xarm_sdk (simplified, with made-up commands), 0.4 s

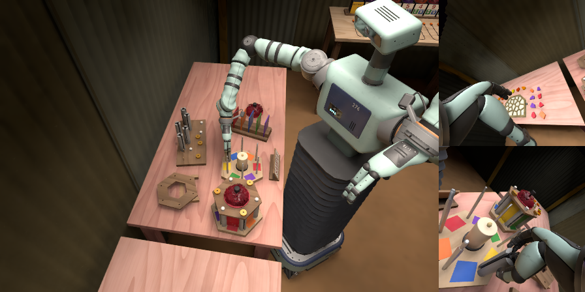R 404 -289 990, 0 2 -100, 53 85 2, 40, tips 12 13 104, 20 65 105, 5 66 106. L 422 342 1529, 0 0 -100, -100 0 0, 81, tips 13 10 103, 18 -89 104, 3 -90 105. Base. Camera 791 481 1987, -27 -60 -76, -90 44 -3
right.set_servo_cartesian([403.9, -289.3, 989.9, 178.9, -0.6, 148.2])
right.set_gripper_position(424)
right.move_thumb(12.4, 13.1, 104.3)
right.move_index(19.7, 65.4, 105.3)
right.move_middle(5.4, 66.5, 105.6)
left.set_servo_cartesian([421.8, 341.7, 1528.9, -179.8, 0.0, -90.0])
left.set_gripper_position(850)
left.move_thumb(12.7, 10.3, 103.3)
left.move_index(17.8, -89.0, 104.3)
left.move_middle(3.5, -89.5, 105.2)
base.move(0.0, 0.0, 0.0)

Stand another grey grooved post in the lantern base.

right.set_servo_cartesian([404.0, -290.1, 1002.8, 178.9, -0.5, 148.2])
right.move_thumb(12.7, 13.0, 104.3)
right.move_index(19.7, 65.9, 105.2)
right.move_middle(5.3, 66.7, 105.6)
left.set_servo_cartesian([421.9, 341.8, 1528.8, -179.8, 0.0, -90.0])
base.move(-0.1, 0.1, 0.0)
